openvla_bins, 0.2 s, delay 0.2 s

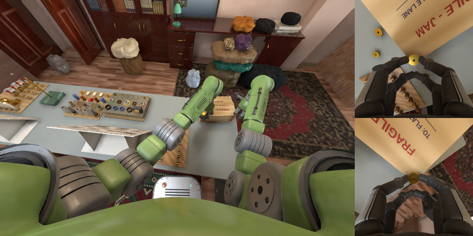R 401 -25 773, 0 52 85, 71 -60 37, 17, tips 17 -17 146, 18 16 146, -18 5 143, -18 -5 143. L 165 -17 769, 0 53 85, 82 49 -30, 17, tips 20 16 146, 18 -17 146, -18 -4 144, -18 6 144. Base. Camera 757, 0 -52 -85

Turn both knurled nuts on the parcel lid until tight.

128 128 128 128 128 128 4 128 128 128 128 128 128 128 128 128 128 128 128 128 128 128 128 133 137 4 128 128 128 129 128 128 128 128 128 128 128 128 128 128 128
